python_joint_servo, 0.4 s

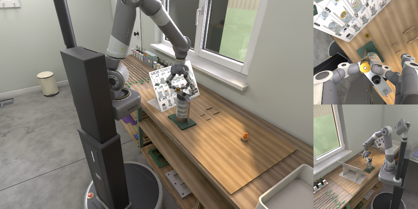R joints 55 10 34 128 -21 50 27, 423 -156 228, 0 1 -100, 56 -83 0, 28, tips 0 -28 158, 30 103 173, 0 23 159, -30 94 176. Torso joints 804. Base. Camera -479 -742 780, 64 55 -53, 65 -76 0
arm.servo_j([0.968, 0.183, 0.593, 2.239, -0.370, 0.879, 0.468])
arm.gripper.move(0.028)
arm.move_thumb(0.000, -0.028, 0.158)
arm.move_index(0.030, 0.103, 0.173)
arm.move_middle(0.000, 0.023, 0.159)
arm.move_ring(-0.030, 0.094, 0.176)
torso.move(0.804)
base.move(0.000, 0.000, 0.000)

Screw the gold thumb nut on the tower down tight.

arm.servo_j([1.046, 0.198, 0.686, 2.235, -0.407, 0.890, -0.317])
arm.gripper.move(0.034)
arm.move_thumb(0.000, -0.030, 0.158)
arm.move_index(0.030, 0.121, 0.160)
arm.move_middle(0.000, 0.027, 0.159)
arm.move_ring(-0.030, 0.122, 0.159)
